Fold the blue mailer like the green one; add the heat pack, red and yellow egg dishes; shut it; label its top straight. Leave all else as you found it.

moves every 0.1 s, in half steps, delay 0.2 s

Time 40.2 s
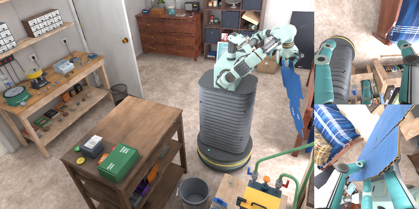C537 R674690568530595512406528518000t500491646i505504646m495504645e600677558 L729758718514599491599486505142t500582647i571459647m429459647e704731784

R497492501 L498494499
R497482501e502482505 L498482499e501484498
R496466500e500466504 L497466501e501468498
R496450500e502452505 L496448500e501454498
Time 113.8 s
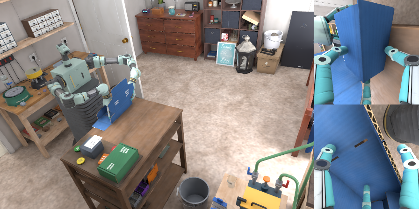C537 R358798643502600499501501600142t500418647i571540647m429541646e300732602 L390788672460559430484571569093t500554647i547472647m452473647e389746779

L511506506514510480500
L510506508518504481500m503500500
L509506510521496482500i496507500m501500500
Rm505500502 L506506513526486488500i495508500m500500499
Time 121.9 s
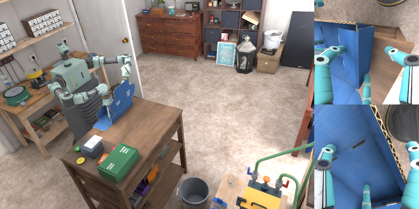C537 R358798642504600497501503600142t500418647i583547639m430540647e300731602 L387789679484592463491536593094t500554647i549471646m453474647e390740769

Li493506500
Rt500505502 Li492506501
Lm501497500
Ri497498501m500501499
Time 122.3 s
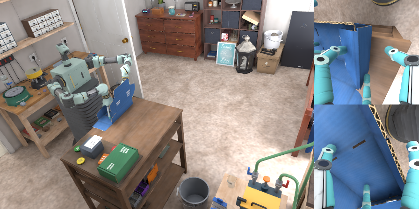C537 R358798642504600497501503600142t500418647i584548639m430540647e300731602 L387789679485593466493533594093t500554647i548472646m453474646e390740769

Rt500506501i497498501
hold
Li493504500
Ri493497504 Lm501497501
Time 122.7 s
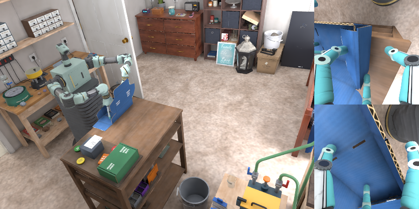C537 R358798642504600497501503600142t500418647i582546640m430541646e300731602 L387789679485593466493533594093t500554647i548473647m453474646e390740769

Ri485493507 Li492504500
Ri486493507 Lm501496501
Ri492496504 Lm501496500
Rt500507503i500500501m501500501
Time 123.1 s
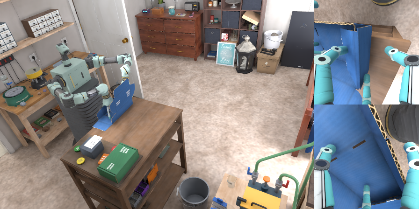C537 R358798642504600497501503600142t500418646i575543644m429541646e300731602 L387789679485593466493533594093t500554647i547473647m453474647e390740769

hold
Rm500499500 L501500498
hold
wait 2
R498516499 L499504497502500494500
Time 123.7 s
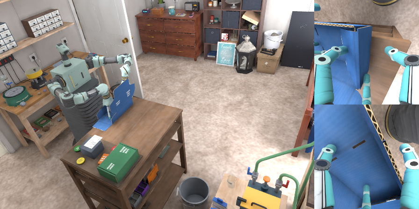C537 R358798642504600497501503600142t500418647i574543645m429540646e300731602 L387789679485593466493533594093t500554647i547473647m453473647e390740769

L498506499506498489500
R498518499 L494510498511494483500
L492514499514490480500
L488518498519488477500i494503500m501498500
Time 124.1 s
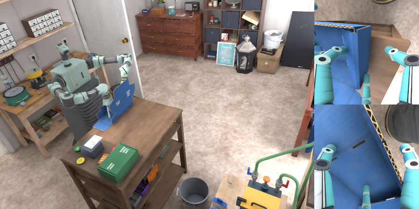C537 R358799642504600497501503600142t500418647i574543645m429540646e300731602 L387790679491595469493531595092t500554647i545474647m453471647e390738767

L485520499525486479500i496503500m501499500
L485518501528488483500i498502500m501500500
L487514501528492487500i500502500m501501500
L492512504523498489500i501502500m500502500
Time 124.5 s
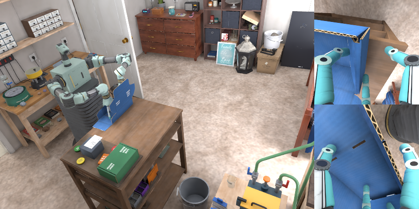C537 R358799642504600497501503600142t500418647i574543645m429540646e300731602 L385793679506598482488519597090t500554647i542474646m454470647e390734760

L497510503519502490500i503502500m499503500
L501508503514504492500i503501500
R498518499 L504504501511506493500i504501500
L508500503508512496500
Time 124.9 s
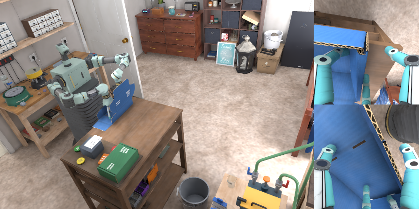C537 R358799642504600497501503600142t500419647i574543645m429540646e300731602 L384795680511599494488508599090t500554647i543474646m453472647e390732753

L509496503507520498500i503501501
L515492506507526498500
L519490507507532498500
L518488509505532498500i500504500
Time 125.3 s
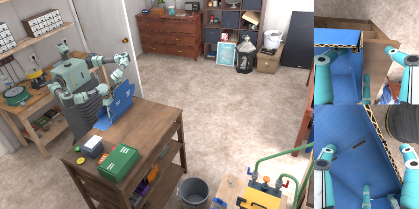C537 R358799642504600497501503600142t500419647i574543645m429540646e300731602 L386795680513599497497503600093t500554647i547472647m453473647e389730751

L516488508505530498500i498504500
L512488507504524495500i497506500
L511486506502520494500i495509500
L507486505500514494500i494512500
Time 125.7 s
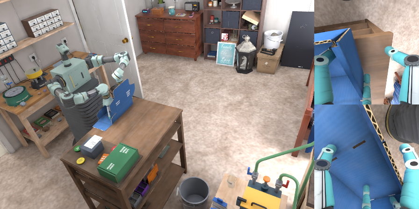C537 R359799642504600497501503600142t500419647i574543645m428540645e300731602 L390793682514599499518499598097t500554647i551466647m453474647e389726752

L505488504498510495500i493513500m501497500
Li492514500
Li491515500
Li491516499m501497500
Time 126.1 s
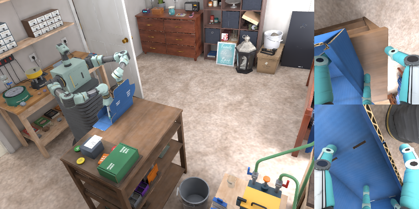C537 R359799642505600497502503600142t500419647i574543645m428540645e300731602 L391792682517598497524499597097t500554647i551466647m453474647e389725753

Li490517499
Li491517498
Li491516498
Lm500498499
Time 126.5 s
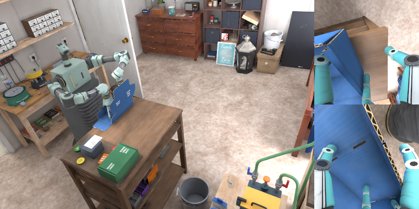C537 R359799642505600497502503600142t500419647i574543645m428540645e300731602 L391792682517598497524499597094t500554647i549471647m453473647e389725753

L500490500498502493500i492514498
L498484499494502483500
L496478499490502471500
Ri497498502 L497472497485504460500i492513499
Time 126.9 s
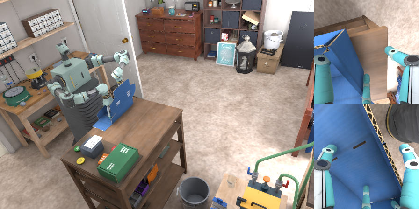C537 R359798642505600496502503600142t500420647i574543645m427540645e300731602 L391791682522598496524499597092t500554647i547474646m453473646e389724753

R494520500i494497503 L497470497484506458500i492512499
Ri492496504 L498470495487510461500m500498500
Ri492496503 L502478494490514469500i491509499
Ri492496503 L505484493494522476500m500498501
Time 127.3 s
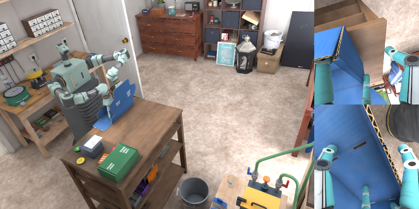C537 R359798642506600496502504600142t500420647i571542647m425540644e300731602 L391788681542590487526502597092t500554647i548476646m453473646e389722754

L507492494496526482500
L508496496497524484500i490508500
L506502500499516487500i490508500m500501500
L504506501497508486500i490508500
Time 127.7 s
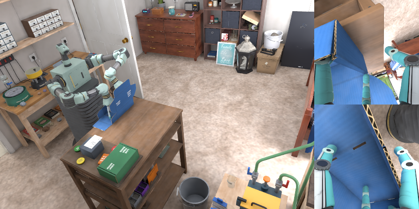C537 R359799643505600495501504600142t500419647i564539649m426539645e300731603 L392785679553582478538500592093t500554647i548475646m453471647e388720754

L503510503499504487500
L503514503i492509500
L503518503501500498500
L505520504501500503500i495509500
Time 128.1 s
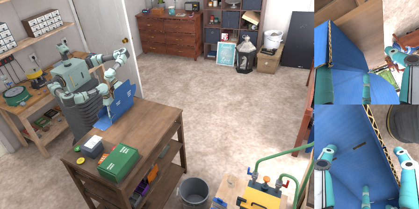C537 R359799643505600495501505600142t500419647i563539649m426539645e301731603 L393786679558577474543499590091t500554647i544473647m453472647e389720755

L503520503502496507500i498509500
L500518504505492510500i500509500
L496516500506488513500i502508500
L494510500508484518500i504507500m505502501
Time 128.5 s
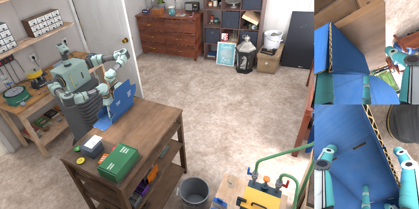C537 R359799643505600495501505600142t500419647i563539649m426539645e301731603 L392788679555579474542501591090t500554647i540474646m450472646e389722755

L494504500513486528500i506506500
L497494501521492542500i506503500m508504502
L500488500526498552500i505500499m510505502
L502484501529500555500i505499499m511505502
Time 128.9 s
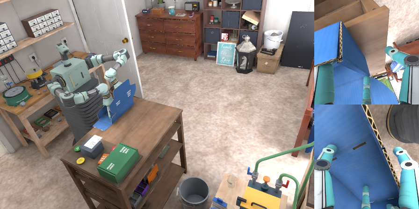C537 R359799642505600495501505600142t500419647i562539650m426539645e301731603 L391787679545588482535502594093t500554647i544480647m447470645e389722754

L500484500529502555500i503496500m511506503
L500484500529502555500i501494500m512506502
L500486500526504550500i499494500m512506502
L499490502525510541500m513506502
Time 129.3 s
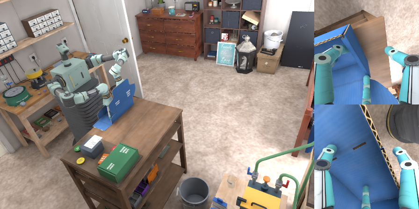C537 R359799642505600495501505600142t500420647i562538650m426540645e301731603 L390781679514599495536500593095t500554647i548477646m449471646e388719751

L500498506519516528500m514506502
L501506509513522517500m514506501
L500514511506520507500m513505501
L499522508503512499500
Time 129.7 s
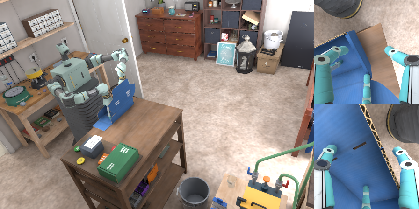C537 R359799642505600495501505600142t500420647i562538650m426540645e301731603 L391778679497600503543498590093t500554647i547473646m452473647e387717747

L495528507502502494500m508503501
L493530506502498494500m506501501
L493530506503498497500m504501501
Lm503500501
